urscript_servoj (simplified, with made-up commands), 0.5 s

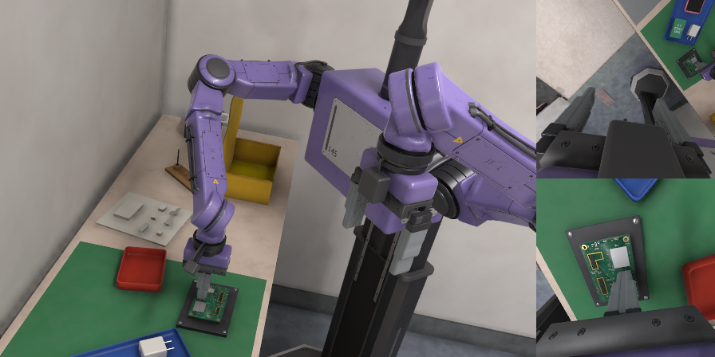R joints 98 9 56 90 81 68 4, 461 2 43, 0 0 -100, 80 -61 0, 0. L joints 155 65 56 91 49 156 137, 427 403 475, 0 0 -100, 0 -100 0, 94. Torso joints 804. Base. Camera 922 831 918, -49 -70 -51, -86 49 15
right: servoj([1.7139, 0.1569, 0.9795, 1.5621, 1.4182, 1.1859, 0.0666])
right: rq_move(255)
left: servoj([2.7097, 1.1284, 0.9716, 1.5818, 0.8489, 2.7296, 2.3830])
left: rq_move(0)
set_torso([0.804])
set_base([0.000, 0.000, 0.0000])

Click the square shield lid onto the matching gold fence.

right: servoj([1.6813, 0.1456, 0.9680, 1.5340, 1.4081, 1.1666, 0.0681])
left: servoj([2.7022, 1.1250, 0.9746, 1.5759, 0.8515, 2.7251, 2.3842])
set_base([0.000, 0.000, -0.0003])
